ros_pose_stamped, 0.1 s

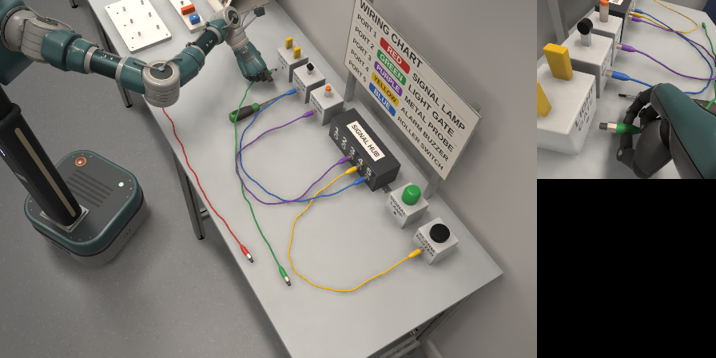R 458 -632 26, 34 -26 -91, -62 -78 -1, 2, tips 15 34 107, 20 57 108, 6 45 62, -10 43 56, -22 42 51. Base. Camera -533 -1219 1300, 45 26 -86, 51 -86 0
pose: {position: {x: 0.4583, y: -0.6324, z: 0.0263}, orientation: {x: 0.922, y: -0.321, z: 0.206, w: 0.068}}
gripper: {position: 0.0021}
thumb: {thumb_x: 0.0150, thumb_y: 0.0338, thumb_z: 0.1066}
index: {index_x: 0.0198, index_y: 0.0566, index_z: 0.1079}
middle: {middle_x: 0.0063, middle_y: 0.0453, middle_z: 0.0623}
ring: {ring_x: -0.0101, ring_y: 0.0432, ring_z: 0.0555}
little: {little_x: -0.0219, little_y: 0.0416, little_z: 0.0509}
base: {forward: 0.0000, left: 0.0000, turn_left: 0.000}

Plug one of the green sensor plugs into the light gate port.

pose: {position: {x: 0.4683, y: -0.6388, z: 0.0263}, orientation: {x: 0.922, y: -0.321, z: 0.207, w: 0.070}}
gripper: {position: 0.0000}
thumb: {thumb_x: 0.0190, thumb_y: 0.0478, thumb_z: 0.0996}
index: {index_x: 0.0208, index_y: 0.0436, index_z: 0.1009}
middle: {middle_x: 0.0063, middle_y: 0.0449, middle_z: 0.0624}
ring: {ring_x: -0.0102, ring_y: 0.0435, ring_z: 0.0553}
little: {little_x: -0.0215, little_y: 0.0416, little_z: 0.0509}
base: {forward: -0.0003, left: 0.0000, turn_left: 0.000}
